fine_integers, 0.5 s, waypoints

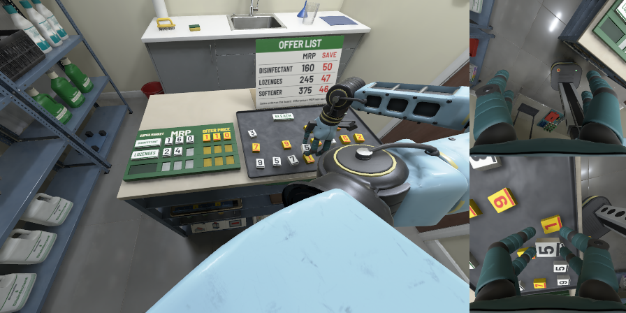R 204 -503 74, -1 0 -100, -71 71 0, 34, tips 19 -25 131, 19 25 131, -19 27 131, -19 -27 131. L 472 272 277, 0 0 -100, 0 -100 0, 112, tips 19 66 131, 19 -66 131, -19 -66 131, -19 66 131. Base. Head -40 54. Camera 108 -47 528, 45 -37 -81, -64 -77 0
20428,-50270,7360,11996,-28963,23,3419,1857,-2527,13080,1857,2512,13113,-1857,2700,13129,-1857,-2675,13134,47224,27207,27720,-31412,-4,33,11170,1856,6611,13104,1857,-6608,13104,-1857,-6608,13104,-1857,6614,13101,0,0,0,-6979,9481

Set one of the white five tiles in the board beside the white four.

29686,-40201,7403,12976,-28604,-58,3474,1857,-2582,13087,1857,2572,13096,-1857,2340,13022,-1857,-2328,13096,47233,27191,27708,-31422,-6,22,11170,1856,6611,13104,1857,-6608,13104,-1857,-6608,13104,-1857,6614,13101,-7,-9,-3,-6972,9481
